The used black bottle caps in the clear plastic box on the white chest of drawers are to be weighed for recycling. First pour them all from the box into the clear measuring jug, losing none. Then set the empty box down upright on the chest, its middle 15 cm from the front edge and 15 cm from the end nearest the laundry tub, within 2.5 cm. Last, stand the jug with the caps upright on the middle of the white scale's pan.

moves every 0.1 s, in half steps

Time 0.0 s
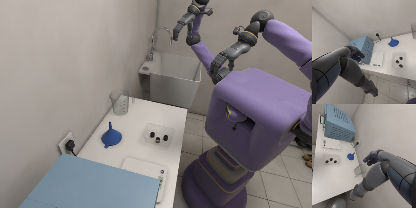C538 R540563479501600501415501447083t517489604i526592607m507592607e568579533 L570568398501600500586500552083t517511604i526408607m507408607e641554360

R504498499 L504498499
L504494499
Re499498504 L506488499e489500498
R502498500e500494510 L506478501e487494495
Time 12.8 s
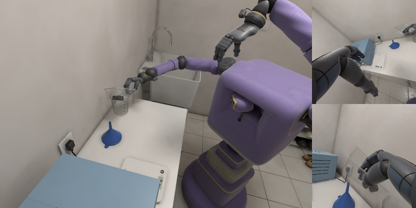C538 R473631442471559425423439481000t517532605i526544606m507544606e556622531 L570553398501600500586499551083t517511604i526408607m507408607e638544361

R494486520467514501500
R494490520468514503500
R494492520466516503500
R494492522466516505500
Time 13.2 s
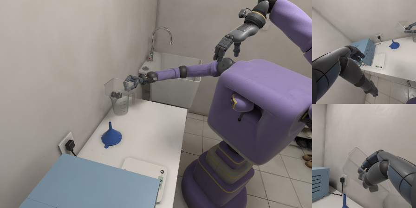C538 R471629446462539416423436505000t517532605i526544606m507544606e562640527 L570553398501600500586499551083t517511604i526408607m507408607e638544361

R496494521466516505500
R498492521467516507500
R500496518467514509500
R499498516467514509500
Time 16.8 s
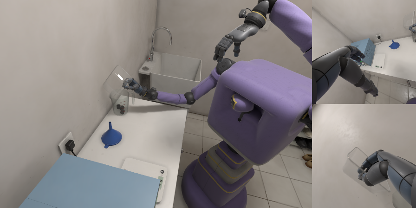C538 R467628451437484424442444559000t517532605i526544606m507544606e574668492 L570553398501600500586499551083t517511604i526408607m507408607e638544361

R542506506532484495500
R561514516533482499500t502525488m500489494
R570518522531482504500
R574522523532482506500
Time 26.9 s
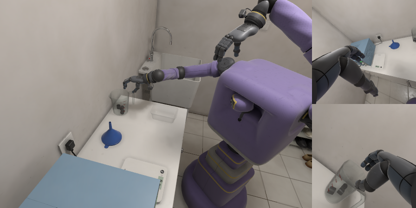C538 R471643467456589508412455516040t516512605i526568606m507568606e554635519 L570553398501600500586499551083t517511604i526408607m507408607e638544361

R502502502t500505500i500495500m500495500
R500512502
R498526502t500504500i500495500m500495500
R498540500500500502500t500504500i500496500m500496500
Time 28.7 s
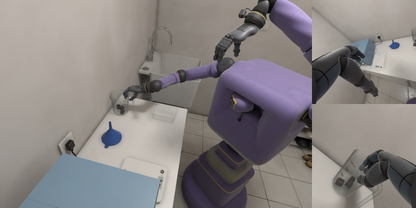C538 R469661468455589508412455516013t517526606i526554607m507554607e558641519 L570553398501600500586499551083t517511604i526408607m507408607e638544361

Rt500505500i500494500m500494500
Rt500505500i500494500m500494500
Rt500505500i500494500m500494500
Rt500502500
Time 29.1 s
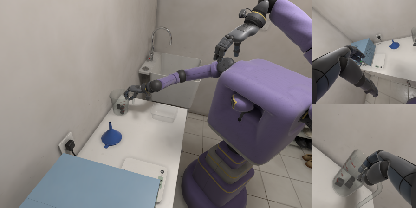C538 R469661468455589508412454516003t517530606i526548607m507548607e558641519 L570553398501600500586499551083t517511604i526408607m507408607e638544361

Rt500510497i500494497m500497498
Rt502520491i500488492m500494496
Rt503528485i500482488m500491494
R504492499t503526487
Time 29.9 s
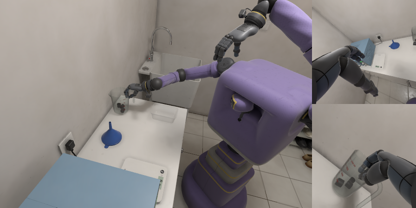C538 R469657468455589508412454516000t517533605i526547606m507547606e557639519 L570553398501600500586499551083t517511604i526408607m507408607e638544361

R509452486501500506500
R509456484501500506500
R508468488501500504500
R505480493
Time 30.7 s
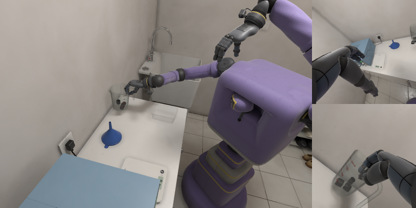C538 R470648464452587509414451516000t517533605i526547606m507547606e555638518 L570553398501600500586499551083t517511604i526408607m507408607e638544361

R519486482500492502500
R528476468500486500500
R539468453500482500500
R549462441500476502500
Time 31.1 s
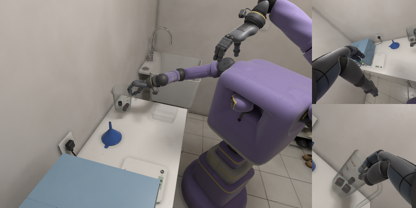C538 R477644456451587503413451505000t517533605i526547606m507547606e555637517 L570553398501600500586499551083t517511604i526408607m507408607e638544361

R553460432500472502500e492492489
R554462425500470500500
R555466421500468500500
R552474416500466502500
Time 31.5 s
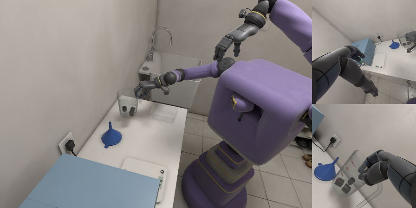C538 R488637439452587492414451485000t517533605i526547606m507547606e553637514 L570553398501600500586499551083t517511604i526408607m507408607e638544361

R549482412500466502500
R544488407500466500500
R541492404500464500500e486500454
R535492403500464502500
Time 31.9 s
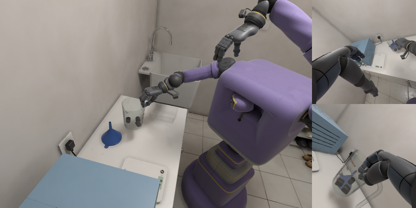C538 R497635418456587480421451463000t517533605i526547606m507547606e550638505 L570553398501600500586499551083t517511604i526408607m507408607e638544361

R529494402500464502500
R523498397500464500500
R520500398500464500500
R516504403500464502500
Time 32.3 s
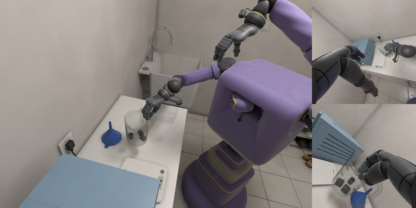C538 R500636398462588470432452445000t517533605i526547606m507547606e548638492 L570553398501600500586499551083t517511604i526408607m507408607e638544361

R513510407498468502500
R509518414498472500500
R504524423500474500500
R502530430500476502500
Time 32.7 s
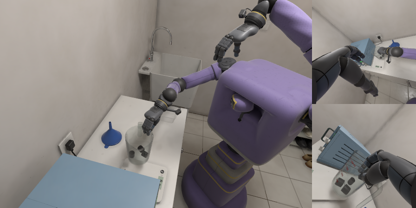C538 R502641377471588462448452429000t517533605i526547606m507547606e548637479 L570553398501600500586499551083t517511604i526408607m507408607e638544361

R501534434498478502500e500488453
R500536443498480500500e501488457
R499534455500484500500
R502534469500490500500
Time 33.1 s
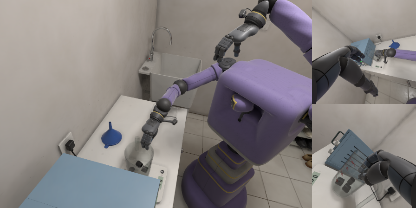C538 R502649366476588458458452423000t517533605i526547606m507547606e548634470 L570553397501600500586499551083t517511604i526408607m507408607e638544361

R502532481498494500500
R503526493
R504518499
R504510501
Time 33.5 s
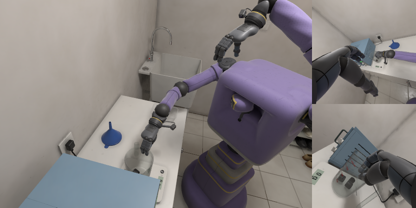C538 R502656363477587457460451423000t517533605i526547606m507547606e550636468 L570553398501600500586499551083t517511604i526408607m507408607e638544361

R502502500
hold
hold
hold
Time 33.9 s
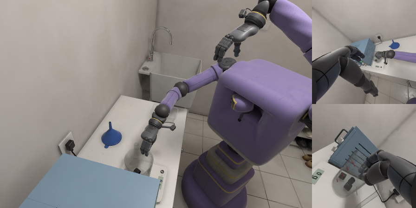C538 R501657363477587457460451423000t517533605i526547606m507547606e550637468 L570553398501600500586499551083t517511604i526408607m507408607e638544361

hold
hold
R503496504
hold
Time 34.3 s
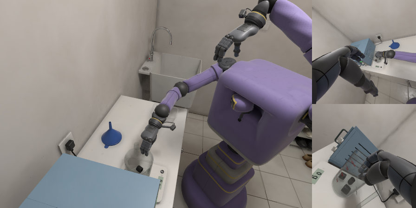C538 R501657363477587457460451423000t517533605i526547606m507547606e550637468 L570553398501600500586499551083t517511604i526408607m507408607e638544361

hold
hold
Rt502513495i500490495m500494497
Rt499500500i500501500m500501500
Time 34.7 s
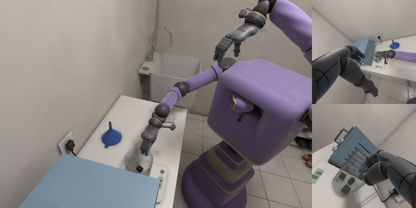C538 R501657363477587457459451423000t517532605i526547607m507547607e550637468 L570553398501600500586499551083t517511604i526408607m507408607e638544361

Rt500498500i500502500m500502500
Rt500496500i500504500m500504500
R504498501t500491500i500509499m500509499
Rt500490500i500509500
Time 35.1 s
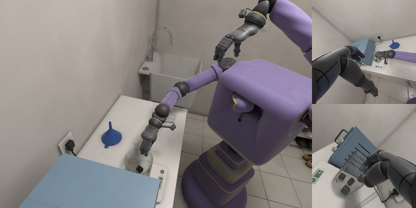C538 R501656363477587457460451423013t517526605i526555606m507555606e550637468 L570553398501600500586499551083t517511604i526408607m507408607e638544361

Rt500495500i500506500
Ri500502500m500502500
hold
hold
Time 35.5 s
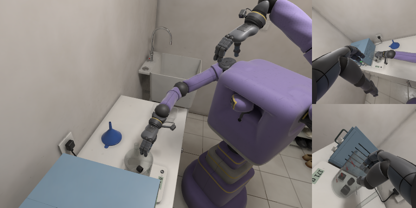C538 R501657363477587457460451423020t517522605i526558606m507558606e550637468 L570553398501600500586499551083t517511604i526408607m507408607e638544361

R502492500t500488500i500512500m500512500
R504484499t500481500i500519500m500517500
R504472501m500516500
R502460502
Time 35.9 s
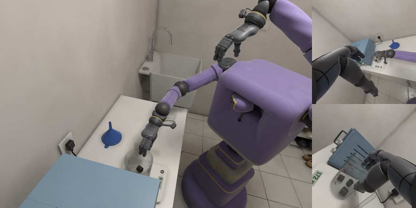C538 R501653363477587457460451423054t517506605i526575607m507575607e549636468 L570553398501600500586499551083t517511604i526408607m507408607e638544361

R503448505
R504442511
R506442527
R505446544
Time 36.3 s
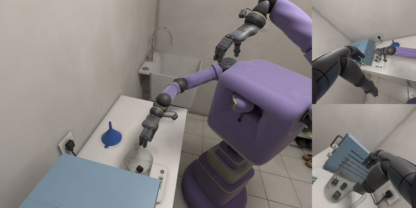C538 R502641368477587457460451423058t517503605i526577606m507577606e547632471 L570553397501600500586499551083t517511604i526408607m507408607e638544361

R504452558
R505458562
R504470548
R502480530
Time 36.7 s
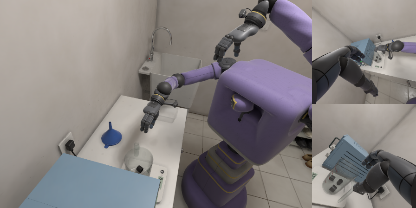C538 R502633379477587457460451423058t517503605i526577606m507577606e545630482 L570553398501600500586499551083t517511604i526408607m507408607e638544361

R503490514
hold
R504496501
L504498499
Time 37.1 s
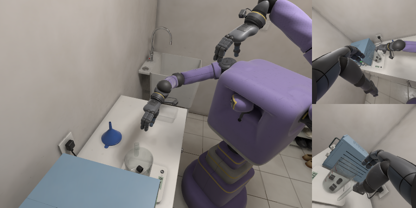C538 R502633380477587457460451423058t517503605i526577606m507577606e544629483 L570553398501600500586499551083t517511604i526408607m507408607e638544361

hold
hold
hold
hold
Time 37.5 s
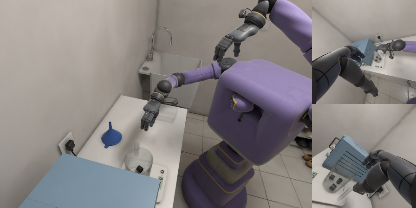C538 R502633380477587457460451423058t517503605i526577606m507577606e544629483 L570553398501600500586499551083t517511604i526408607m507408607e638544361

hold
hold
hold
hold
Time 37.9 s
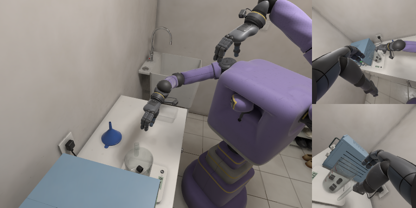C538 R502633380477587457460451423058t517503605i526577606m507577606e544629483 L570553398501600500586499551083t517511604i526408607m507408607e638544361

done
